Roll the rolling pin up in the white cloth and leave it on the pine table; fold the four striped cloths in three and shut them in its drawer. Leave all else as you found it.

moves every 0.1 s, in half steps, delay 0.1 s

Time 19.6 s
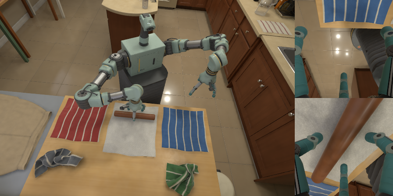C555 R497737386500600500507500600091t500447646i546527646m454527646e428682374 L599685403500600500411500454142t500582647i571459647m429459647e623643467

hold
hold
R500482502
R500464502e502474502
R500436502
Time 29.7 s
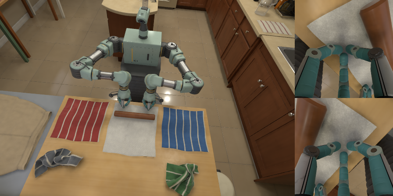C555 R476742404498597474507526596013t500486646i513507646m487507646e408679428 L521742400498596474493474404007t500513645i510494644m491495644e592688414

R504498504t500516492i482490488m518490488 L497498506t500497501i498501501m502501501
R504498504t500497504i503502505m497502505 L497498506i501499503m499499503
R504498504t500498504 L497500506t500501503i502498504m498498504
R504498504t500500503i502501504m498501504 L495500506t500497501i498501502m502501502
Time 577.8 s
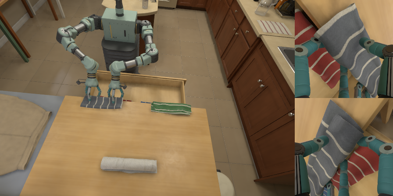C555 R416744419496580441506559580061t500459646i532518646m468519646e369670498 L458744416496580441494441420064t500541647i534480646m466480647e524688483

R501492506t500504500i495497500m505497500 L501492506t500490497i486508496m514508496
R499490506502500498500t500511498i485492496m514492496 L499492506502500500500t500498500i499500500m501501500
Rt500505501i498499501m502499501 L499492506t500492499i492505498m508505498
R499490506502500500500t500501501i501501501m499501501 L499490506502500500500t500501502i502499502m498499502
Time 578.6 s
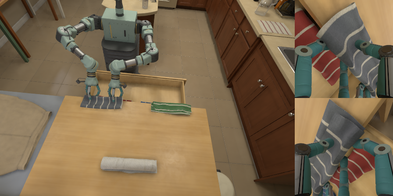C555 R416742420496582442506558581034t500472645i520512645m479512645e368669498 L458742417496582442494442419042t500531646i524486645m476486645e524687483

R502492504502500500500t500507499i493496498m507496498 L499490506502500498500t500499501i501500502m499499502
R501492506t500502501i501501501m499501501 L501490506502500500500i501500501m500500501
R501490506502500500500t500503499i495497499m505497499 Lt500493498i492505497m509505497
Rt500499502i503502503m497502503 L502492504502500500500t500497500i498501500m502501500
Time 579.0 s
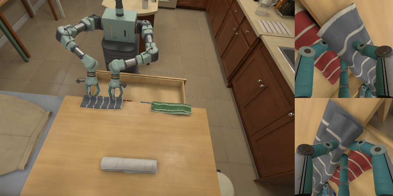C555 R416741421496583444506556582025t500478645i517510644m483510644e369668498 L458741418496582443493443418035t500527646i522487646m479488647e524686483

R500490502502500500500t500502500i497499500m503499500 L502492502502500500500t500497501i497502501m503502501
R500492500t500510496i488493494m512493494 L500490502t500498501i499501501m501501501
R500490500502500500500t500503501i498499501m502499501 L500490500502500500500t500496501i497502501m503502501
R500492500t500501501i500500502m500500502 L500492500502500500500t500495500i496502500m504502500
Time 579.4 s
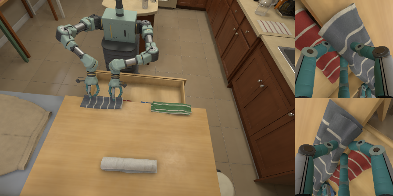C555 R416740421496583445506556583013t500483644i511507643m489507643e369668498 L458740418496583444493444417026t500522647i518490646m483490647e523685483

R500494500502500498500t500499503i503501504m497501504 Lt500495500i496502500m504502500
R500496498t500503501i499499502m501499502 L500496500502500500500t500494500i495503500m504502500
Ri497498500m503498500 L500498500502500500500t500495500i495503500m505503500
R500500500502500500500t500505500i496498500m504498500 Lt500495500i495503500
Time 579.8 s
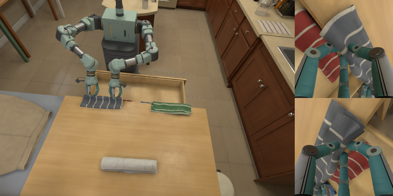C555 R416740420496584445507555583016t500482647i513508647m486508647e369668498 L458740418496584445494445417016t500517647i514492647m487492647e523685483

Rt500505500i495497500m505497500 L502500502502500500500t500494497i492504496m508505496
R502500504502500500500t500505500 L502500504t500484492i481511488m519511487
R501500506502500500500t500505500i495497500m505497500 L501500506502500498500t500476486i472516478m528516477
Rt500506499i494497499m506497499 Lt500476485i472516477m528517476
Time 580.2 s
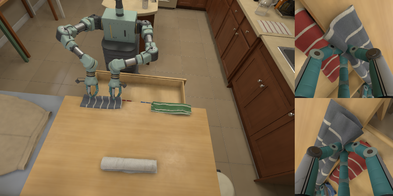C555 R416740420496584446507554584006t500488647i509505648m490506648e369668498 L458740418496584446494446416003t500511645i508496645m492495645e523685483

R500498504t500507499i493496499m507496499
Rt500507499i493496498m508495498
Rt500503498i495497497m506496497
Rt500514493i481489488m519488488
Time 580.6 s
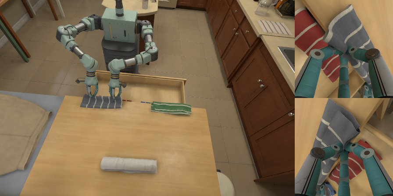C555 R416740421496585447507553584003t500490648i508505649m492506650e369668498 L458740418496585447493447416002t500509645i508495645m492495645e522685483

Rt500524486i471482477m530482476
Rt500529481i466479469m535479468
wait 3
R500492504 L502492502
R499486506 L502488504
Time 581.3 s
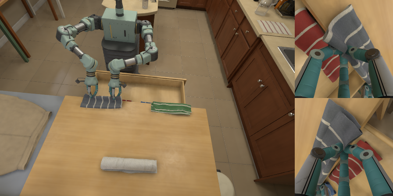C555 R416740421496585447507553584000t500491648i503506647m493505649e369668498 L458740418496585447493447416002t500509645i507495645m492495645e522685482

R501478508 L501480506
R501474510498500500500 L501474506498500502500
R501470512 L503468506
R501468512 L503466506
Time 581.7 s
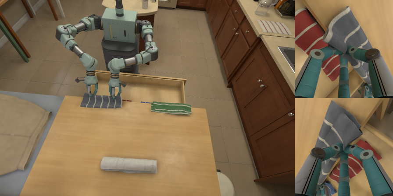C555 R416738421496584447507554584000t500491648i503506647m493505649e368666499 L458738418496584446493446416002t500509645i507495645m492495645e523683483

R501466512498500502500 L503466508498500500500
R501466512496500502500 L501468508498500500500
R501468512 L501468508496500500500
R501470512 L501468506
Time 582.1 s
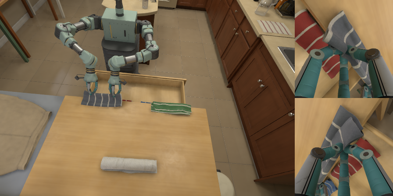C555 R416734423496584446506555584000t500491648i503506647m493505649e368663500 L458734419496584446493446416002t500509645i507495645m492495645e524681483

R501472510498500500500 L501470506
R501476510 L501476506
hold
hold
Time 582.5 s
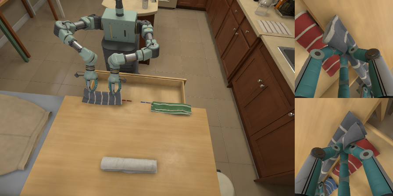C555 R416729424496583444506556583000t500491648i503506647m493505649e367660501 L458729420496583445493444417002t500509645i507495645m492495645e524678483

L502494502
R500496502
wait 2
R501496510 L503498508
R504496519 L506498517
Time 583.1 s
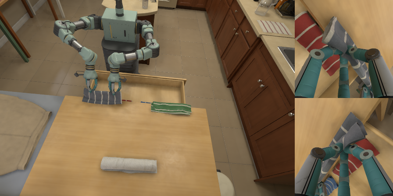C555 R416729424496583444506556583000t500491648i503506647m493505649e367660502 L458728420496583445493444417002t500509645i507495645m492495645e524677483

R509496531 L511498529
R514496540 L516496538
R519496544502500500500 L519496544502500500500
R521498547 L523496545
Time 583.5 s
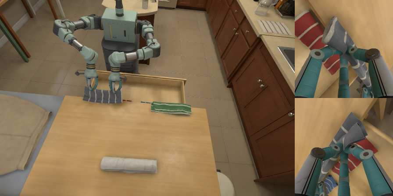C555 R417729428496583444506556583000t500491648i503506647m493505649e366659502 L459728423496583444493444417002t500509645i507495645m492495645e526677484

R525498545 L525498545
R527500543502500500500 L529500544
R534500542e519488496 L534502542502500500500
R540502541502500500500 L540504541
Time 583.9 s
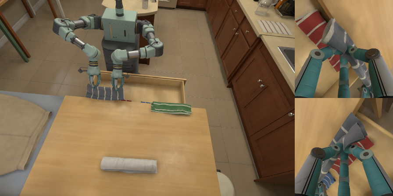C555 R421729435496584445506555583000t500491648i503506647m493505649e367657503 L463729431496584445493445417002t500509645i507495645m492495645e533676486

R544506539502500500500 L546506537502500500500
R546512537 L548510536
R544516535502500500500 L547514533504500500500
R539520533 L541518533
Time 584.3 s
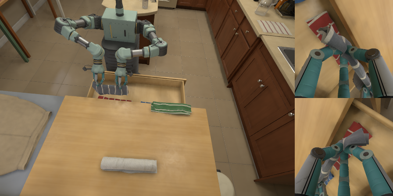C555 R427730440496584446506554584000t500491648i503506647m493505649e370655502 L469730436496584446493445416002t500509645i507495645m492495645e539676487

R531526530502500498500 L531526532
R521532529 L523532531
R515542528 L515544528
R511552525 L511552525
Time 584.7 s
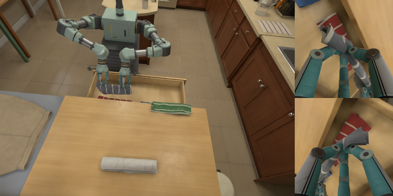C555 R433734445497585447507553584000t500491648i503506647m493505649e374658500 L475734441496585447494447416002t500509645i507495645m492495645e546679489

R507558523 L510558521
R506560519 L508560519
R502558516 L504556515
R501554512e510534487 L501554512
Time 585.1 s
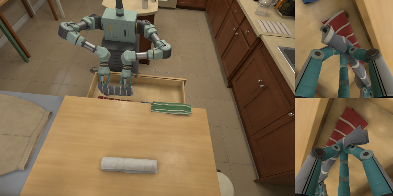C555 R434742448497585447507553584000t500491648i503506647m493505649e375662498 L476742444496585447494447416002t500509645i507495645m492495645e547684490

R499550510 L501550508
R499548508 L501548508
R501544510 L501544508
R501540510502500500500 L501540510502500498500
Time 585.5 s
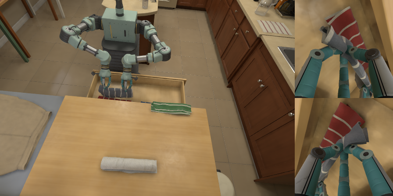C555 R435752450497585447507553584000t500491648i503506647m493505649e377668495 L477752445496585447494447415002t500509645i507495645m492495645e547690489

R500534514 L500534514
R500530520504500500500 L500528520504500498500
R499526524504500500500 L501524524504500500500
R501524528506500501500 L501524528504500500500
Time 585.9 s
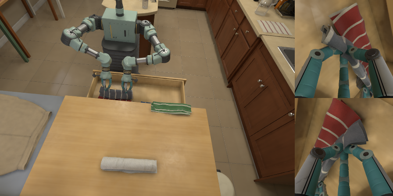C555 R435757451497585448507552585000t500491648i503506647m493505649e378671494 L477757447496585448493448415002t500509645i507495645m492495645e547693489

R501522528506500499500 L503524530506500501500
R501522530506500499500 L503524530506500499500
R501522530506500499500 L503522528506500499500
R501522530 L503522530506500499500
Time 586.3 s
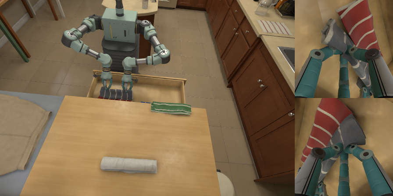C555 R435761455497587451507549587000t500491648i503506647m493505649e378674494 L477761451496587450493450413002t500509645i507495645m492495645e547696490

R501522530506500501500 L503520530506500499500
R501520530506500501500 L503520530506500499500
R501518528506500501500 L503518528506500499500
R501516528506500499500 L503516527506500501500
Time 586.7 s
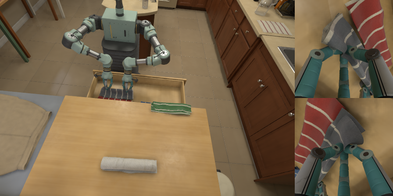C555 R436765460497588453506547588000t500491648i503506647m493505649e378676493 L477765455497588453493453412002t500509645i507495645m492495645e547697490

R501516526506500499500 L501514526506500501500
R501514526506500499500 L503512527506500501500
R501512526506500499500 L501512526506500499500
R501510524 L503510525e498502500
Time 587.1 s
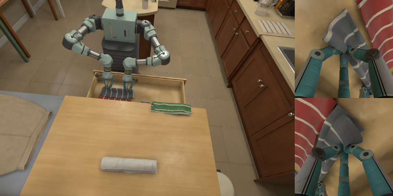C555 R436768464497590456507544590000t500491648i503506647m493505649e378678493 L477768459496590456493456410002t500509645i507496645m492495645e548699490

R500508522504500500500 L502508520504500498500
R500506516504500500500 L500504516
R499502512
L499500508502500500500
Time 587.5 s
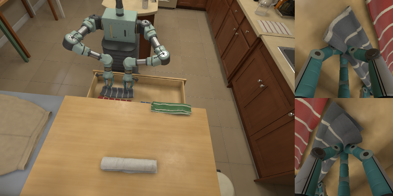C555 R436770467497591458507542591000t500491648i503506647m493505649e378679493 L478770463497591458493458409002t500509645i507496645m492495645e548699490

R500498504
hold
hold
Ri470479471m534479469 L500498500t500479486i474515478m528516477
R498498500t500518487i480484481m524485479 Lt500487491i482511486m520511485
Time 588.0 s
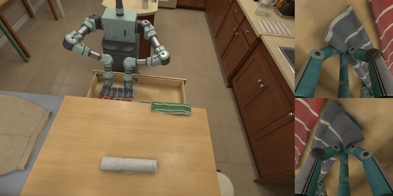C555 R436770468497591459507541591000t500491648i503506647m493505649e378680493 L478770463497591459493459409002t500509645i508496645m492495645e548700490

R498498498502500500500t500499496i501497495m503497493 L500496498502498500500t500503498i499500497m502501496
R498496496504500498500t500486499i517506499m487507498 L500496496504500500500t500514501i512493501m488493501
R498496496t500484500i520508501m485509499 L499496494t500515502i515491502m486491502
R498496496504500498500t500485501i519509502m484509501e498496502 L499496494504500498500t500514502i515491503m485491503
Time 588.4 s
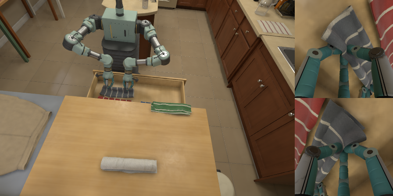C555 R436770467498592461507539592019t500480646i514508645m485508646e377680493 L478770463497592461493461408021t500520645i515491645m484491645e548700490

R500498496t500494500i509505501m492505500 Lt500505501i507496501m493496501
Rt500499500i502501500m498501500 L498496498i502499501
R500496498502500500500t500501500 L498496500502500500500m501500500
hold
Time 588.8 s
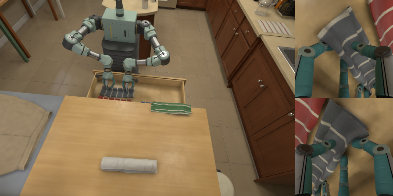C555 R436770466498593462507538592035t500474646i522513646m478513646e378679493 L478770462498592462493462408035t500526646i522487647m478487646e547699490

L500498502
hold
hold
R499498508502500500500 L501498508502500500500
R501498512506500501500 L500498516506500499500
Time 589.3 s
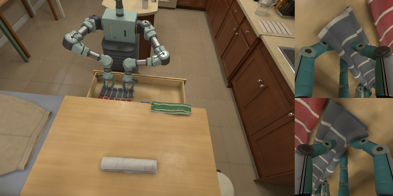C555 R436770466498593463507537593034t500474646i522513646m478512646e378679493 L478770462497593463493463408035t500526646i522487647m478487646e548700490

R502498520510500499500 L501498526510500499500
R501498524512500497500 L501498530512500499500
R501498524514500498500 L500496532514500500500
R502498522516500498500 L501496528516500498500
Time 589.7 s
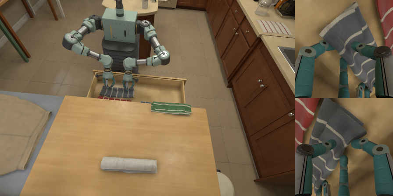C555 R436770469498595467507533594034t500474646i522513646m478512646e377679493 L478770465497594467493467406035t500525646i522487647m478487646e548699490

R500498516516500498500 L502496522516500498500
R501496512516500498500 L500496514516500498500
R499490508512500499500 L501490508512500499500
R500482504 L500484504508500499500
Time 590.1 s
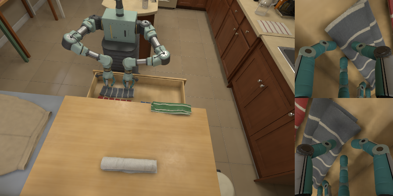C555 R436770472499597477507523597034t500474646i522513646m478512646e376679494 L478770469498597477493476403034t500525646i522487647m479487646e548699490

R500478502506500501500 L500478502
R500478502 L500478502504500500500
R500484502 L500482502502500500500
hold
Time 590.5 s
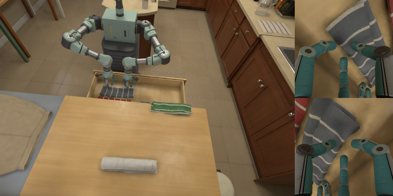C555 R436767472499598479507521598034t500474646i522513646m478512646e376677494 L478767469498598479493479403034t500525646i522487647m479487646e548697490

L500494502
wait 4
L498498502
hold
hold
R498488502t500498500i502501500m497502500 L498490502t500502500i502499500m497499500
R498478502498500500500 L500478502498500500500
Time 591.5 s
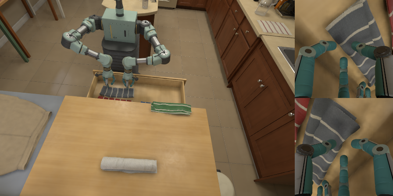C555 R436767472499598479507521598034t500474646i522513646m478512646e376677494 L478767469498598479493479403034t500525646i522487647m479487646e548697490

R498460500496500500500t500498500m498501500 L498462498t500502500
R498448496494500499500t500496500i504502500m497502500 L498448496496500500500t500504500i503498500m497498500
R499438492494500499500t500488500i511506500m490506500 L499438492494500499500t500512500i510494500m490494500
R499434490494500501500t500485500i513508500m487507500 L499432490492500501500t500515500i513492500m487493500
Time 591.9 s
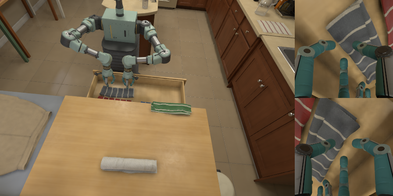C555 R436761471499597477508523597042t500471646i525514646m475515646e374672495 L478761468499597478493478403042t500529647i525486647m475486646e548692490

R498428486490500501500 L498428484488500501500m489494500
R498424480484500502500e502444514 L498424480484500502500
R497420472478500502500 L497420470480500502500
R496420463476500501500t500496500i504502500m496502500 L496420463478500502500t500503500i504498499m497498500
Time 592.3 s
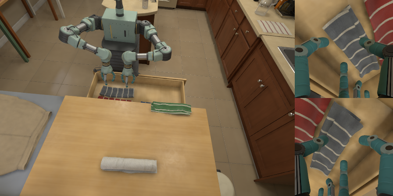C555 R436752469498596473507527596068t500457647i536521646m464521646e374666497 L478752466498596473493473404068t500543647i536479647m464479646e548687490

R497424457476500501500t500488500i511506500m490506500 L495424457476500501500t500511500i510494500m490494500
R495430451475500503500t500488500i511506500m489507500 L493430451474500501500t500513500i511494500m489493500
R494438445473500503500t500491500 L494438445472500503500
R495446439472500503500 L495446439472500503500
